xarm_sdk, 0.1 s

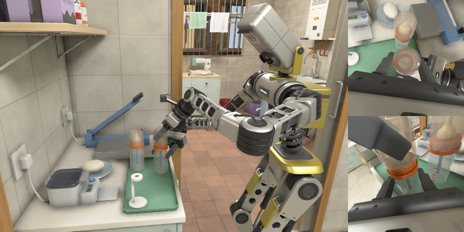R 538 118 84, 47 82 -33, 86 -50 0, 57. L 541 121 167, 60 -22 -77, -34 -94 0, 58. Camera 484 999 529, 0 -95 -31, -100 -1 1
right.set_servo_cartesian([538.2, 117.9, 84.1, -179.2, -70.9, 59.0])
right.set_gripper_position(438)
left.set_servo_cartesian([540.6, 121.1, 167.1, 179.9, -39.7, -19.7])
left.set_gripper_position(451)

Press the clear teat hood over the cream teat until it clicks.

right.set_servo_cartesian([538.1, 117.9, 84.2, -179.1, -71.0, 59.0])
right.set_gripper_position(362)
left.set_servo_cartesian([540.6, 121.1, 163.1, 180.0, -39.7, -19.7])
left.set_gripper_position(399)
